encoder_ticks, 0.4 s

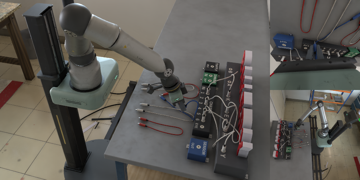R joints 67 40 64 126 -62 25 19, 505 -70 928, 36 14 -92, -35 94 1, 11. Torso joints 532. Base. Camera 589 -947 1764, -24 72 -65, 96 28 -4
2811,2507,2779,3485,1344,2337,2266,11,532,0,0,2048

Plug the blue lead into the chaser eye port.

2900,2646,2828,3436,1305,2258,2076,0,532,0,0,2048
